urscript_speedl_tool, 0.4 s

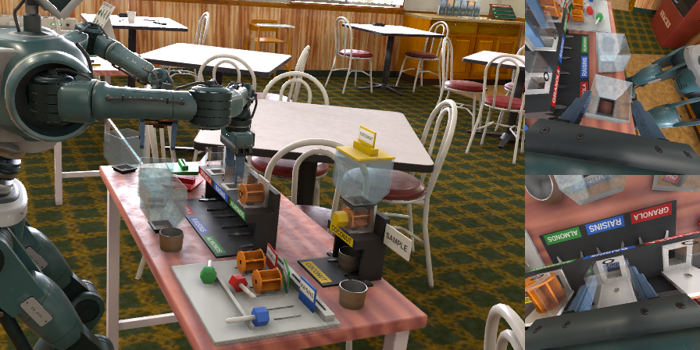R -31 528 1581, 0 100 0, -39 0 92, 58. L -247 499 1703, 9 70 -71, -99 0 -12, 73. Base. Camera 667, 3 31 95, 100 -8 0

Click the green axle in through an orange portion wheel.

speedl(in_tool([0.000, 0.000, 0.000, 0.00, 0.00, 0.00]), a=5) # right
rq_move(87) # right
speedl(in_tool([0.000, 0.000, 0.000, 0.00, 0.00, 0.00]), a=5) # left
rq_move(87) # left
set_base([0.000, 0.000, 0.000])
